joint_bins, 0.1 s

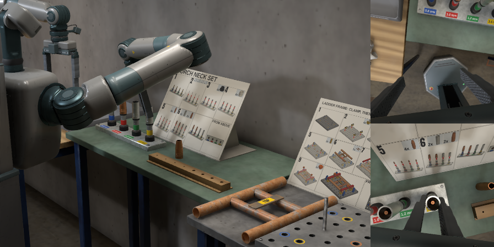R joints 116 35 -103 121 -84 88 -59, 540 -168 130, 21 -15 -97, -60 -80 -1, 27. L joints 135 34 -99 128 129 -82 87, 384 120 241, 0 0 -100, 0 -100 0, 128. Torso joints 603. Base. Camera -1234 -1517 757, 80 53 -29, 55 -83 -1

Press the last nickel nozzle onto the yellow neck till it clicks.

128 128 128 128 128 128 128 0 128 128 128 128 128 128 128 255 128 128 128 128
